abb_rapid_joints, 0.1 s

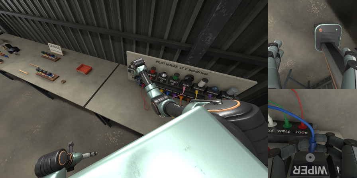R joints 30 7 77 -4 -94 -53, 620 -330 174, 22 -18 -96, 65 76 0, 6, tips 0 -13 128, 12 10 130, -12 11 130. L joints -33 7 139 7 -105 91, 232 248 131, 0 -1 -100, -9 -100 1, 126, tips 0 75 145, 12 -74 147, -12 -74 147. Torso joints 906. Base. Head -26 53. Camera 119 -32 798, 54 -26 -80, -44 -90 0
T_ROB_R: MoveAbsJ [30.4,6.7,76.6,-4.3,-93.7,-52.7], vmax, fine, tool0;
T_ROB_R: g_MoveTo 5.8;
T_ROB_R: Set_thumb [0.0,-12.5,128.1];
T_ROB_R: Set_index [11.5,10.2,129.8];
T_ROB_R: Set_middle [-11.5,10.6,130.0];
T_ROB_L: MoveAbsJ [-33.4,7.2,138.7,7.0,-105.1,90.8], vmax, fine, tool0;
T_ROB_L: g_MoveTo 126.1;
T_ROB_L: Set_thumb [0.0,75.1,145.4];
T_ROB_L: Set_index [11.5,-74.1,146.5];
T_ROB_L: Set_middle [-11.5,-74.1,146.5];
Set_torso [905.6];
Set_base [0.0,0.0,0.0];
Set_head [-25.8,53.4];

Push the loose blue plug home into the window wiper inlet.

T_ROB_R: MoveAbsJ [30.4,6.6,76.6,-4.3,-93.8,-52.7], vmax, fine, tool0;
T_ROB_R: g_MoveTo 0.0;
T_ROB_R: Set_thumb [0.0,9.5,110.9];
T_ROB_R: Set_index [11.5,-9.8,116.5];
T_ROB_R: Set_middle [-11.5,-10.0,116.5];
T_ROB_L: MoveAbsJ [-33.4,7.3,138.7,7.2,-105.1,90.9], vmax, fine, tool0;
